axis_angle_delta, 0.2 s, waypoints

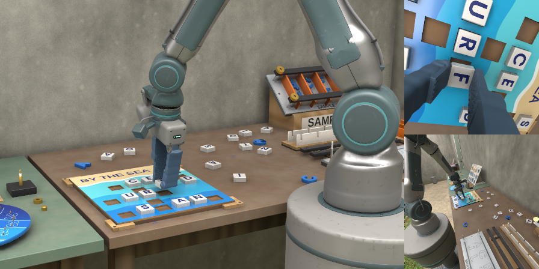R 423 200 45, 17 -4 -99, 96 -21 17, 28. Base. Camera -692 1089 528, 71 -65 -26, -67 -74 0

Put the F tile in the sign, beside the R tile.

position: -0.1 0.0 -0.1; rotation: 0.27 0.38 -0.88 0.4; gripper: 0.0
base: 0.0 0.0 0.0
